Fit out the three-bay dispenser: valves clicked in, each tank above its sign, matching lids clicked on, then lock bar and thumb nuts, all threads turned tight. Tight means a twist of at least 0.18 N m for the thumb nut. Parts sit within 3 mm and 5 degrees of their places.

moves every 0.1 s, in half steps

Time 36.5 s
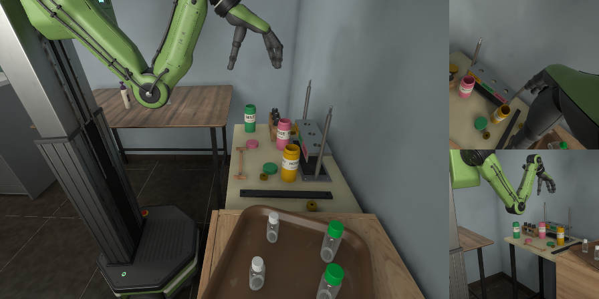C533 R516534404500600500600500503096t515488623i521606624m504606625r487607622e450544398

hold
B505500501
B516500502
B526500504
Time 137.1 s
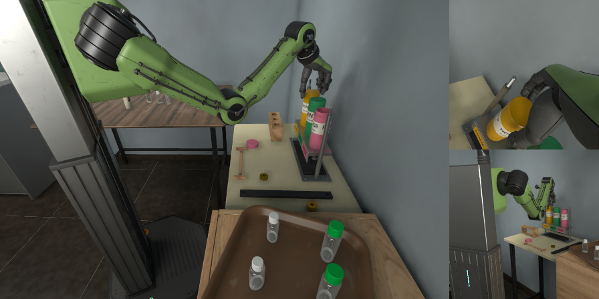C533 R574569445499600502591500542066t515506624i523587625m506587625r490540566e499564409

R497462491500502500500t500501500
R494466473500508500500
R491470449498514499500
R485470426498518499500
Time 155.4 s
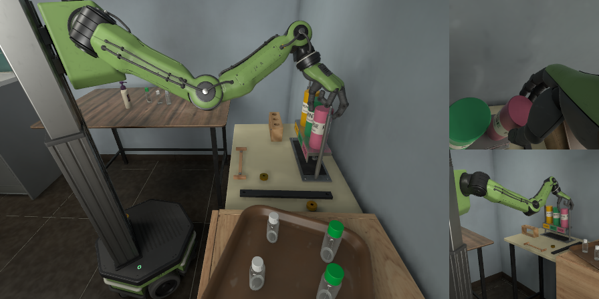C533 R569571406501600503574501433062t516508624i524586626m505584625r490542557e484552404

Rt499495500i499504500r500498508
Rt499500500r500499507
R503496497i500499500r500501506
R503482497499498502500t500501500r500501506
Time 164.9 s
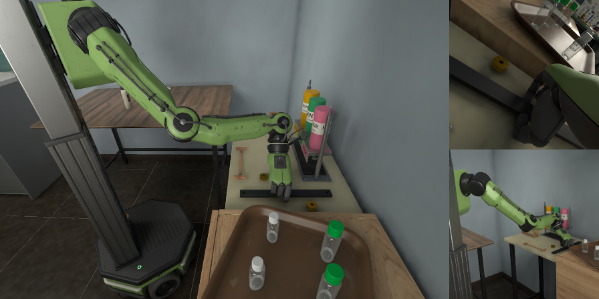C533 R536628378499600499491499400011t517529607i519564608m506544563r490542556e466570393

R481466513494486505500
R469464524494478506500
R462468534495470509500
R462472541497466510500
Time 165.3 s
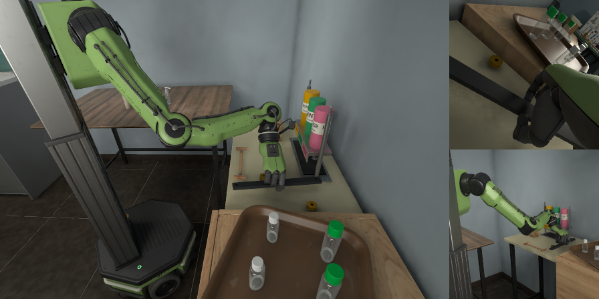C533 R530621383495600495508495400011t517529607i519564608m506544563r490542556e461572389

R465478546499466510500
R471482547501466509500
R478482552503464505500
R483482553505464504500
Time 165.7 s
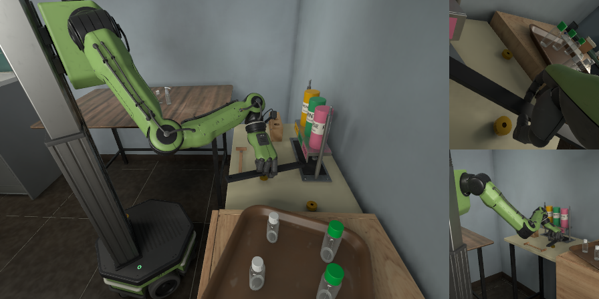C533 R524616393492599494534497406011t517529607i519564608m506544563r490542556e454575385

R491478556505466504500
R499476558505466504500
R509470559506464502500
R516464562506464500500t502514494m500501499r500501500
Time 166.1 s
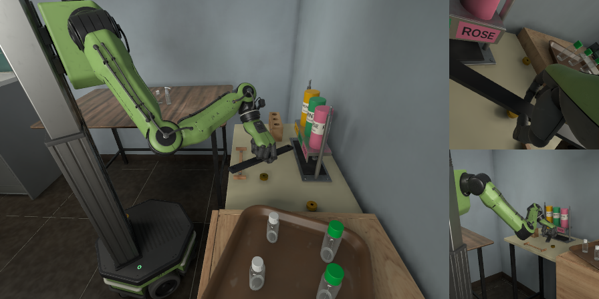C533 R524611405491600496556501417011t517529607i519564608m506544563r490542556e453577387

R524458564507466498500
R532452566508466496500
R539444569508464496500
R546436569506464495500
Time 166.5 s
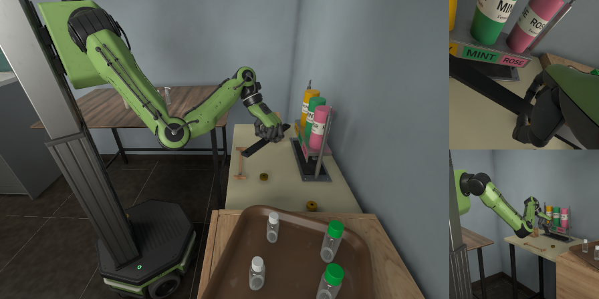C533 R531600418494600498576503435011t518529607i519564608m506545562r490543556e457577394

R550430568506466494500
R554428567506468494500
R555426565504468495500
R553424565504468495500
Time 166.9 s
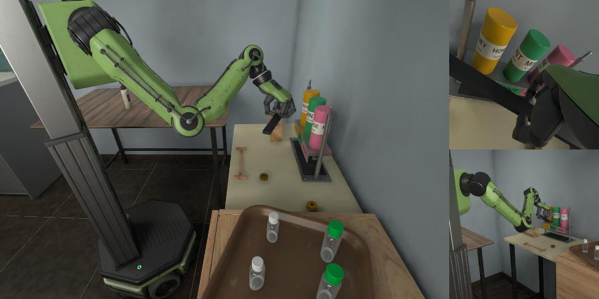C533 R543585432498600501589502454011t518529607i519564608m506545562r490543556e467574405

R553422565504470495500
R553424567501468496500
R552426569501466498500
R549428572501466498500
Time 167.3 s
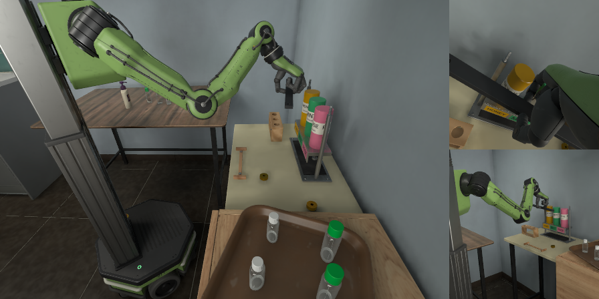C533 R554569446500600501597501477011t518529607i519564608m506545562r490543556e477565419

R548434576501466498500
R548442580500464500500
R549452586498464499500
R548460588498466499500
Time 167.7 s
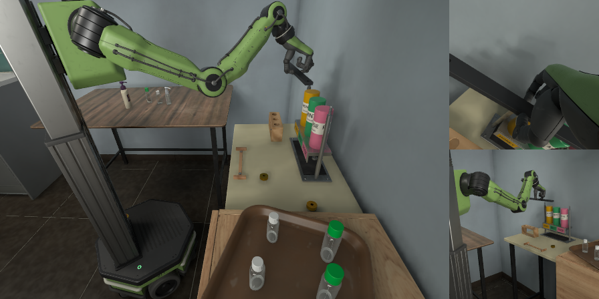C533 R565558463499600500600501502011t518529607i519564608m506545562r490543556e485552434

R546472581501470498500
R539482569501476498500
R525492541
R510498516501496498500
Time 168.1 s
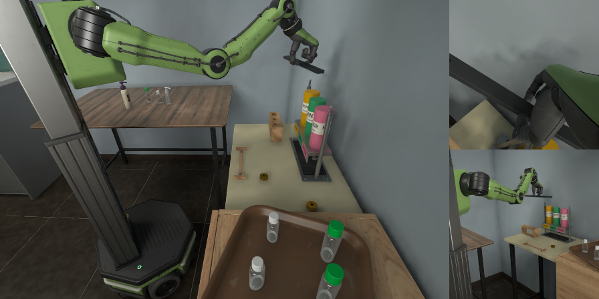C533 R572554475500600500599500516011t518529607i519564608m506545562r490543556e489540444

hold
hold
B500500499
B500500490
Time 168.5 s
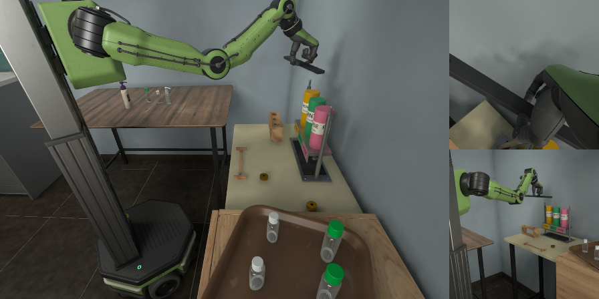C533 R572555474500600500599500516011t518529607i519564608m506545562r490543556e489541444

B500500472
R499498496 B500500453
R500498492 B500500441
B500500439
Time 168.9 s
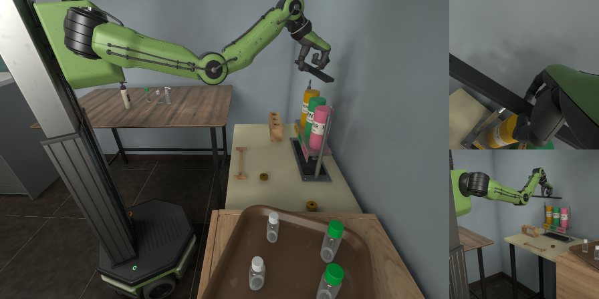C533 R573555446500600500600500502011t518529607i519564608m506545562r490543556e487541430

B500500445
R499498504 B500500458
B500500477
R499500504
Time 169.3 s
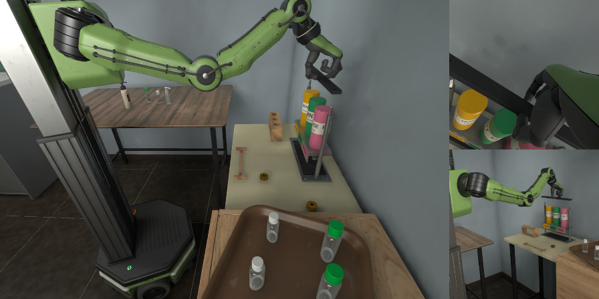C533 R572555425500600500600500492011t518529607i519564608m506545562r490543556e484541416

R500500506
Rt502514494
hold
hold
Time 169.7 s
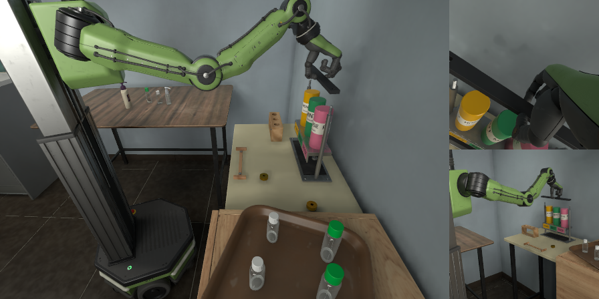C533 R572555427500600500600500492011t519529607i519564608m506545562r490543556e484541417

hold
R499510497
R500520494500502500500
R500530487500504500500
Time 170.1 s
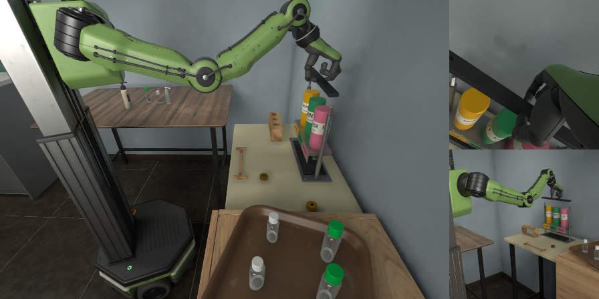C533 R572557426500600500600500491011t519529607i519564608m506545562r490543556e483542416

R500534485
R499524489499502502500
hold
R500498500500500500500
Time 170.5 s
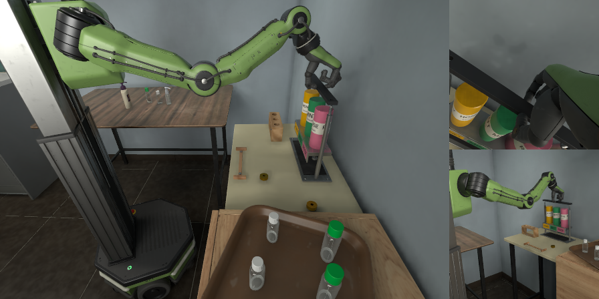C533 R572562424499600499599501490011t519529607i519564608m506545562r490543556e482544415

hold
hold
R498502499498498499500
R498504499
R498506499498498499500
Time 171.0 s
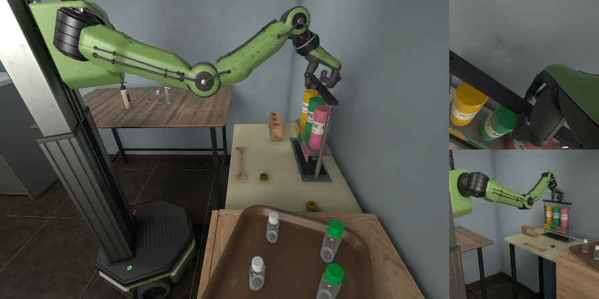C533 R572562424500600499600500491011t519529607i519564608m506545562r490543556e482545415

R500504500
R500506500
R499508502
R499508502
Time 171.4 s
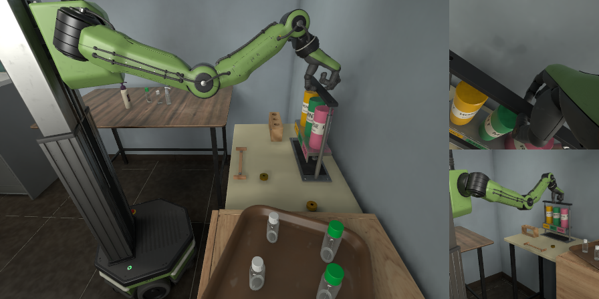C533 R572564424500600498600500491011t519529607i519564608m506545562r490543556e482546415

R499508502
R500508500
R500510500
hold
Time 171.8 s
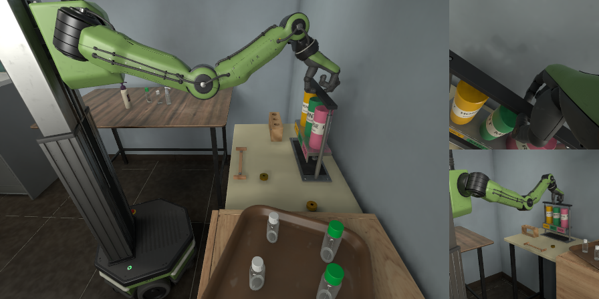C533 R572565424500600498600500491011t519529607i519564608m506545562r490543556e481546415

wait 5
R498498499
hold
hold
hold
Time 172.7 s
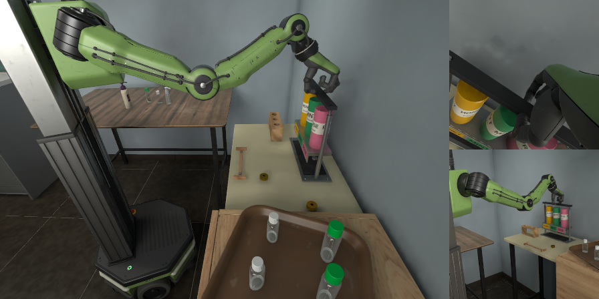C533 R572566424500600498600500491011t519529607i519564608m506545562r490543556e481547415

R500504500
R499510502
R499514502502502501500
R500514500
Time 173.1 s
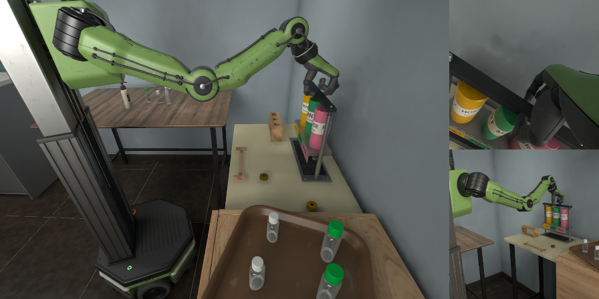C533 R572568424500600499600500491011t519529607i519564608m506545562r490543556e481548415

R500514500
R498512499
hold
R500502500
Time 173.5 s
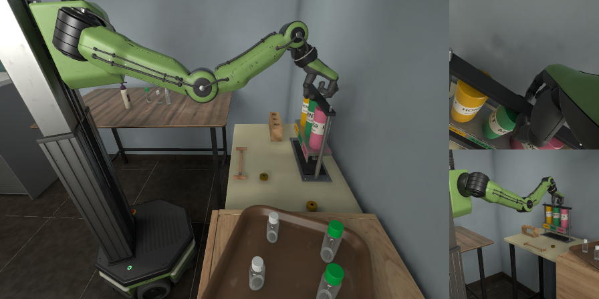C533 R572570424500600499600500490011t519529607i519564608m506545562r490543556e480549415

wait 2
Rt501511496i501489495
Rt500504499i500496499
R498496499t500499500i500501500
Rt500498500i500502500
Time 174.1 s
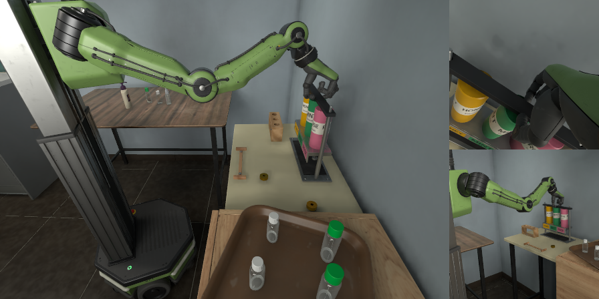C533 R572570424500600499600500490012t518528607i519564609m506545562r490543556e480549415

Rt500496500i500503500
R500498500t500495500i500504499
Rt499492501i499508499m500499505r500498504
Rt498495499i498507499m500498507r500499505
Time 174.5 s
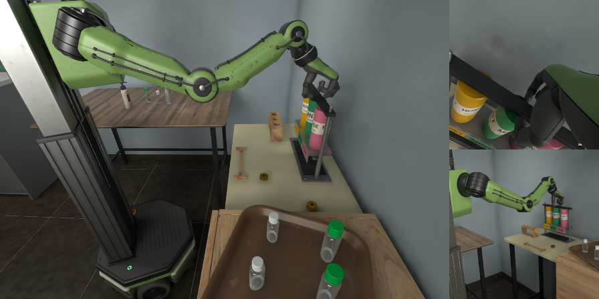C533 R572569424500600499600500490020t518522607i519570608m506545563r490543557e481548415

Rm500499508r500499505
Rm500500506r500499505
R498496499m500500505r500499505
R498480499r500499504
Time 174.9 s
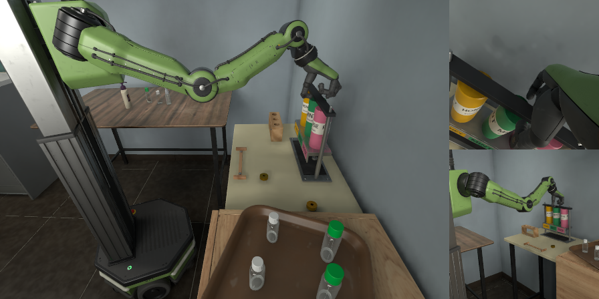C533 R572569424500600499600500490025t516520606i517574607m506544573r490541564e481548415

R500462500
R500450500
R500452500
R500470500
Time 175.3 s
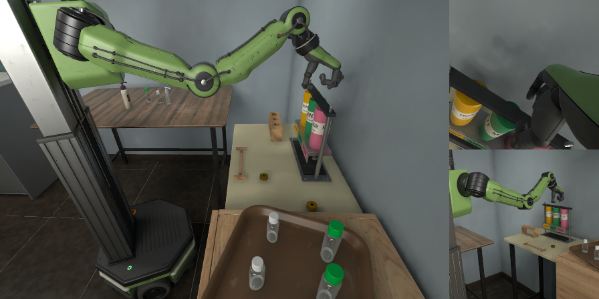C533 R571560424500600499600500490024t516520606i517574607m506544574r490540566e482544415

hold
hold
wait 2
Rt500500501i499501502
Rt501495508i498507510
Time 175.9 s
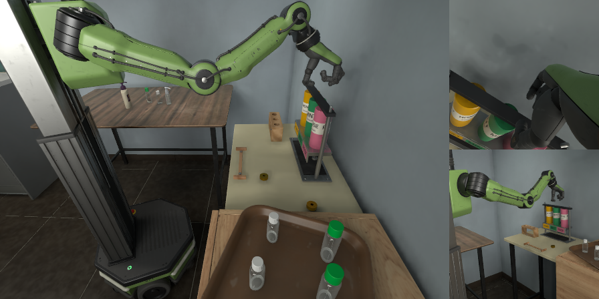C533 R572559424500600499600500491025t516519607i516575609m506544574r490540566e483543415

Rt501485516i498519516
Rt500475516i499524514
Rt499475508i501519506
Ri501511499
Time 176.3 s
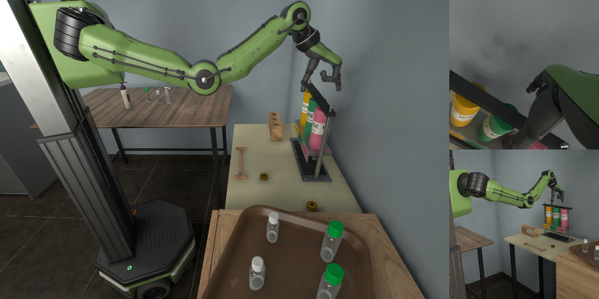C533 R572559424500600499600500491065t517493624i515602625m506544574r490540566e483543415

Rt498492499
Ri500503499
hold
hold
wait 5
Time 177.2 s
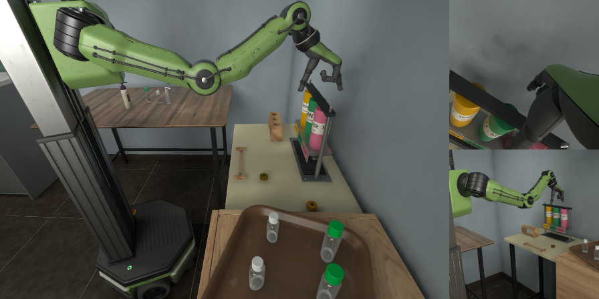C533 R572559424500600499600500491072t515488623i515606624m506544574r490540566e483543415

R490488478500506500500t500505501i500495501
R479476454500514500500t500515502i500484502
R471472426500524500500t500516501i500483501
R465478412500530500500t500513500i500486500
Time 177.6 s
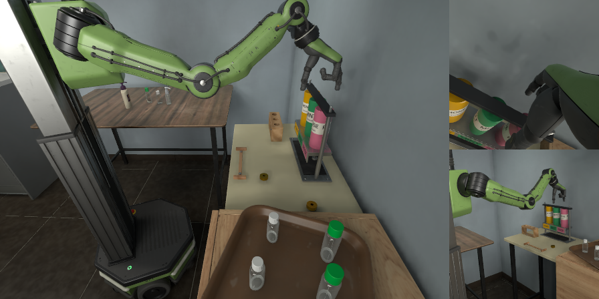C533 R568555415500600499598500481052t515500625i515591625m506544574r490540566e482545410

R466490406500532500500t500510500i500488500
R468504406499534502500t500513500i500487500
R472518408499534502500t500505500i500497500
R475530411500534500500t501512499i501491499m500500498r500500498
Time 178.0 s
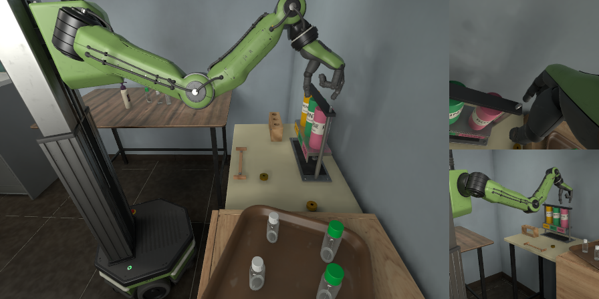C533 R561555396499600499591500458032t515514625i515578625m506544574r490540566e479548398

R477546413500534500500t500502500i500497500m500500501r499500500
R479556418500534500500t500503500m500500501r500500501
R481570425500532500500t500502500i500497500m500500501r500500501
R483580432500530500500t500513498i501486498m500500497r500500498
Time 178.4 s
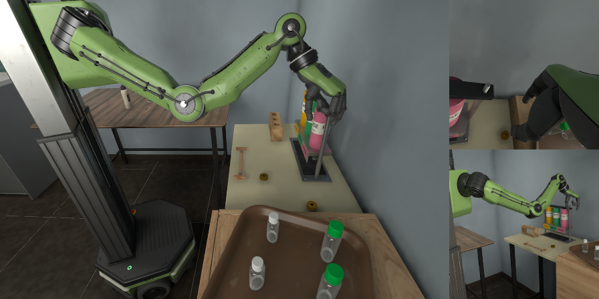C533 R557567379500600500578500437026t515518624i515574625m506543574r490540566e473553388

R487588440500524500500t500503500i500497500m500500499r500500499
R491592447500520500500t499498501i499504501m500500501r500500501
R492598458500514500500t500494501
R492602466498508499500r500500501
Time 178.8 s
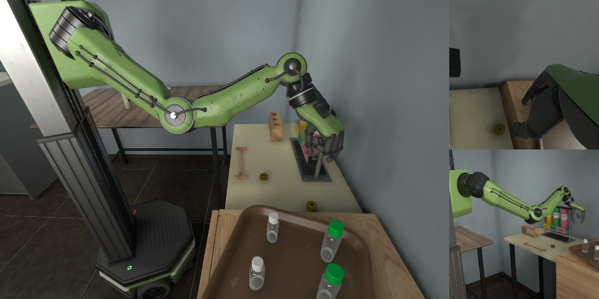C533 R555586368499600500568501426023t515520625i515573626m506543574r490540566e467559383

R495604475
R497602482500498500500
R499592489500494500500
R499576496500492500500
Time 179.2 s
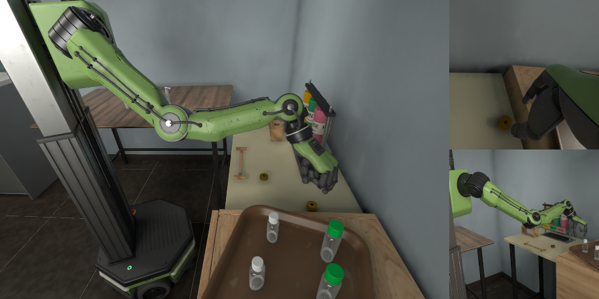C533 R554607364499600500568501427025t515519625i515574626m506543574r490540566e464564383

R498542499
R498514499
hold
R500498500
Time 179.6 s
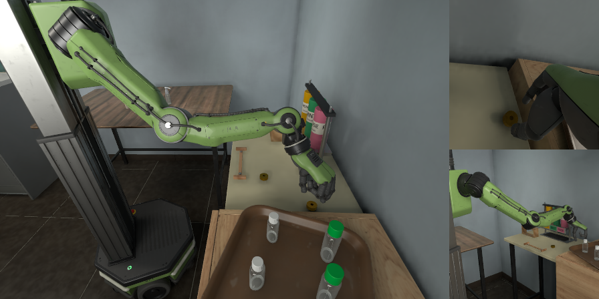C533 R554613363499600500570501428025t515519625i515574626m506543574r490540566e463565384

R500502500
R500528500500494500500
R499554502500490500500t500502500i500499500
R499556502500492500500
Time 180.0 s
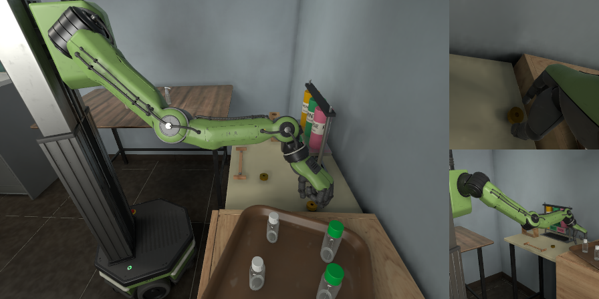C533 R554620364499600500573501431024t515520625i515573626m506543574r490540566e463566385

R500540500501494498500
R500520500
R499506502500498500500
hold
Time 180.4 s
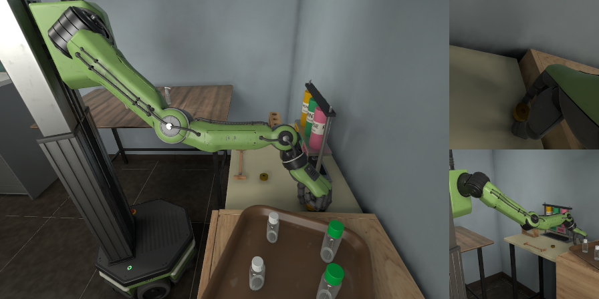C533 R554624364500600500574500433022t515521625i515573626m506543574r490540566e462566386

Rt500504500i500494500
Rt500505500
Rt500505500i500493500
Rt499505500i500493500
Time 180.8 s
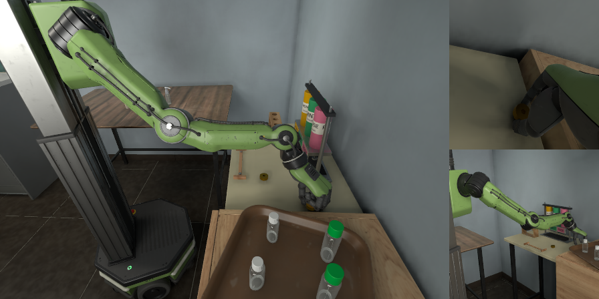C533 R554624364499600500574500433015t515526625i515567626m506543574r490540566e463566386

Rt499504500i500493500
Rt500502499i500496499
Rt501507498i501492497m500500498r500500498
Rt502512497i502489496m500500497r500500497
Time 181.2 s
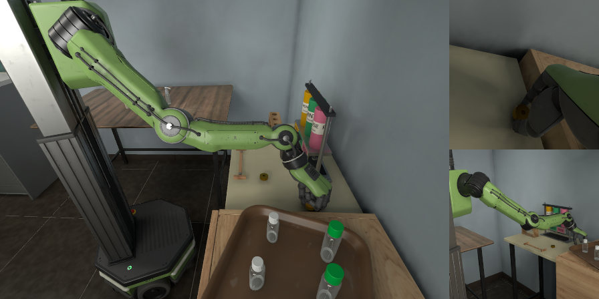C533 R554624364499600500574500433013t515526624i515564625m506544573r490540565e463566386

R500500500t502513497m500500497r500500497
Rt501514497i502489497m500500497r500500497
Rt501513497m500500497r500500497
Rm500500497r500500497
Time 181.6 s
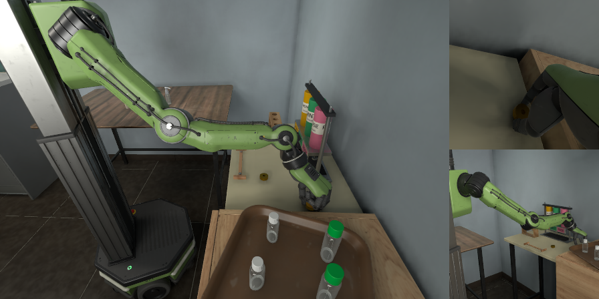C533 R554624364499600500574500433013t516527624i516564625m506544570r490540561e463566386

Rm500500497r500500497
R500496500
R499480502500502500500m500500497r500501497
R501460503500506500500
